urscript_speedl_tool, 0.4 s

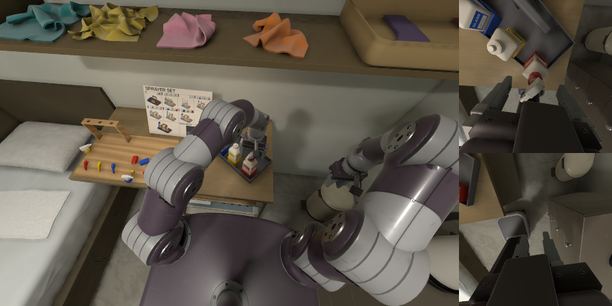R 400 627 273, 0 100 0, 99 0 -11, 31. L 107 701 457, -1 100 -1, 97 0 -24, 94. Base. Camera 909, 0 84 55, 100 0 0

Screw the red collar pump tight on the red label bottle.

speedl(in_tool([0.000, 0.000, 0.000, 0.00, 0.00, 0.00]), a=5) # right
rq_move(172) # right
speedl(in_tool([0.000, 0.000, 0.001, 0.00, 0.01, -2.22]), a=5) # left
rq_move(1) # left
set_base([0.000, 0.000, 0.000])
